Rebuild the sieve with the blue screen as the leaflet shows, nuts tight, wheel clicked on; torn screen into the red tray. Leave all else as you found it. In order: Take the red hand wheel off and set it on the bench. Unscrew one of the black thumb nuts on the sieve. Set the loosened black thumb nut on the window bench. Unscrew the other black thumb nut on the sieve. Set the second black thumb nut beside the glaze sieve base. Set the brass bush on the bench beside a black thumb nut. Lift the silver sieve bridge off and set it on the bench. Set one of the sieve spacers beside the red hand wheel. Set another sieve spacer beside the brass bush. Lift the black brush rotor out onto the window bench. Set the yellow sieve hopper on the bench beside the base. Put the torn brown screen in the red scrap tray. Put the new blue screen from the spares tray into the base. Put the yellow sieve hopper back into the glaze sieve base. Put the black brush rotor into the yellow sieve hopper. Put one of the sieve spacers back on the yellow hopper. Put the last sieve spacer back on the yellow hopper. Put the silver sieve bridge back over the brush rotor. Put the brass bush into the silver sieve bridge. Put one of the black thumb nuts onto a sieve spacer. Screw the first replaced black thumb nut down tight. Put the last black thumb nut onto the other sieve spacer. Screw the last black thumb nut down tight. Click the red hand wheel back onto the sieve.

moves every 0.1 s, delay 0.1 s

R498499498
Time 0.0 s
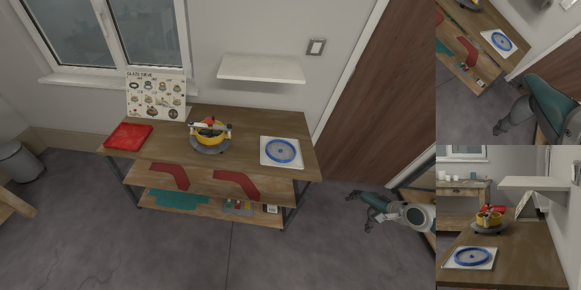C545 R624665325499600500496500600096t515488623i521606624m504606625r487607622l472604602e621569234

R498496498
R498489499e499493498
R498482499e499487499
R499479499e499485498
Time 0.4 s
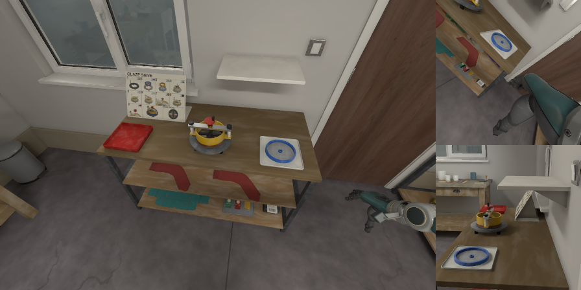C545 R623665326499600500496500600096t515488623i521606624m504606625r487607622l472604602e621570234

R498485497e499491496
Re500497499
hold
hold
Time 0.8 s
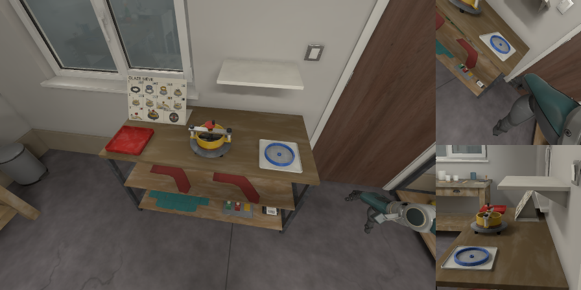C545 R623665325499600500496500600096t515488623i521606624m504606625r487607622l472604602e621569235

hold
hold
B501501500
B504503499
B510507498
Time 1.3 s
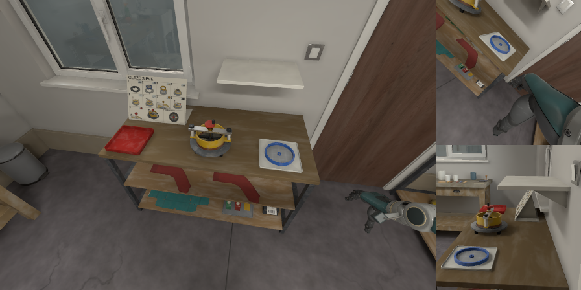C545 R623664325499600500496500600096t515488623i521606624m504606625r487607622l472604602e621568235

B517512496
B524516495
R497499501 B530520494
B535524494
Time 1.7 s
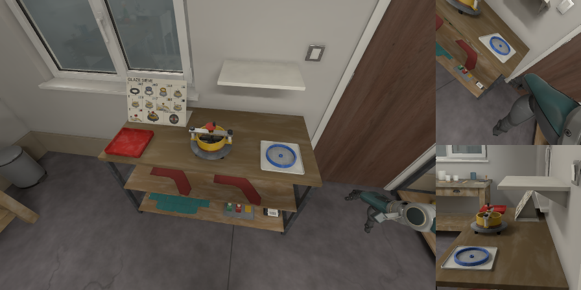C545 R623664326499600500496500600096t515488623i521606624m504606625r487607622l472604602e621568235

B540528492
B545532491
B550534490
B554537490
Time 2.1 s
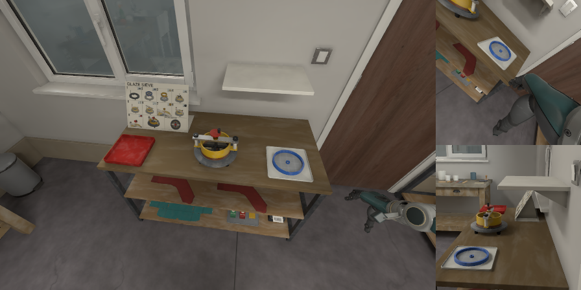C545 R623664326499600500496500600096t515488623i521606624m504606625r487607622l472604602e621568235

B557539489
B560541488
B562542487
B564543487
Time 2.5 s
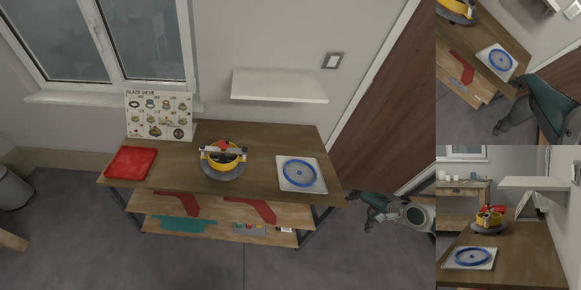C545 R623664326499600500496500600096t515488623i521606624m504606625r487607622l472604602e621568235

B564544487
B564544487
B564544487
B563543487
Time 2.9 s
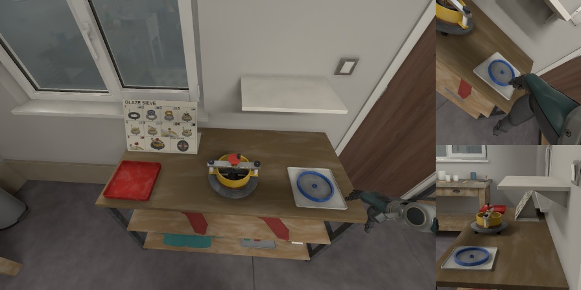C545 R623665325499600500496500600096t515488623i521606624m504606625r487607622l472604602e621569234

B561542488
B558540488
B556538489
B552535489
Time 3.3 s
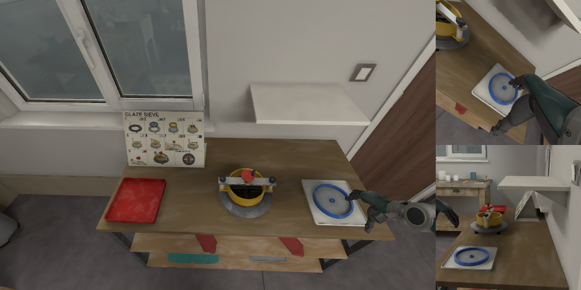C545 R624664325499600500496500600096t515488623i521606624m504606625r487607622l472604602e622569234

B548533491
B543530492
B538526493
B532522493
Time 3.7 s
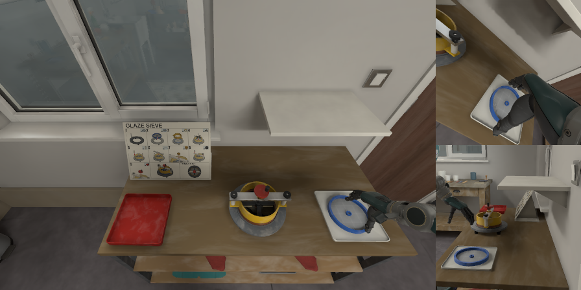C545 R624665325499600500496500600096t515488623i521606624m504606625r487607622l472604602e620569235

B526518494
B520514495
B514510497
B508506499
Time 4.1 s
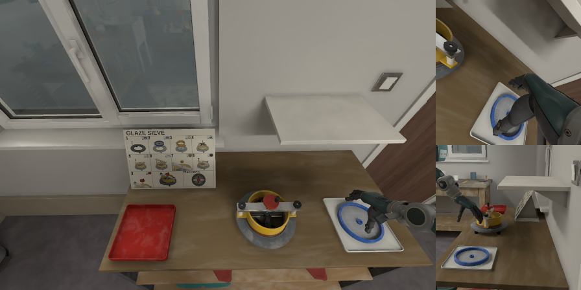C545 R624665325499600500496500600096t515488623i521606624m504606625r487607622l472604602e622569234

hold
hold
hold
hold
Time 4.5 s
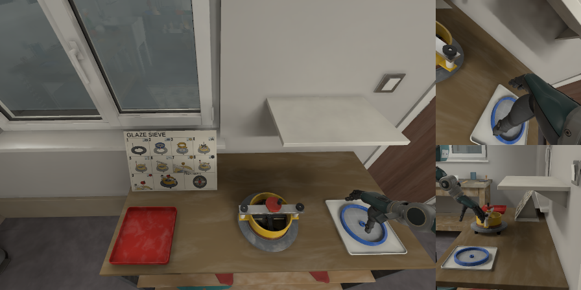C545 R624665325499600500496500600096t515488623i521606624m504606625r487607622l472604602e622569234

Ri501500500r500492501l500499501
Ri502500500m501500500r500462496l502480507
Rm502500500r502437471l505448498
Ri502500500m502500500r502446450l507437471
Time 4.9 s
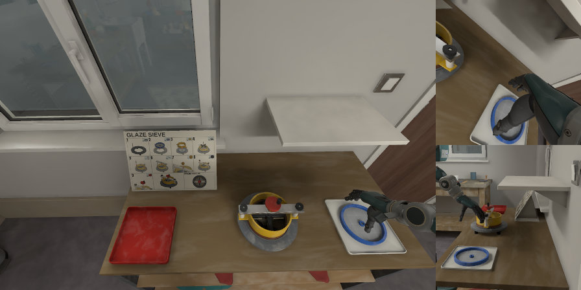C545 R623664326499600500496500600096t515488623i522605624m504606625r487581621l473592607e621568235

Rr502473451l505458452
Rr501495472
Rl500500482
hold
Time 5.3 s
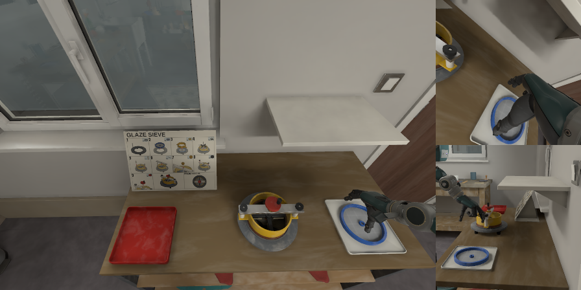C545 R623664326499600500496500600096t515488623i524605624m506606625r490540569l478538565e621568235

R493492499500499500500r500500499l501500498e500502496
R486479500500497500500e499505486
R478469501500496500500e498509480
R467470502500496500500e497513482
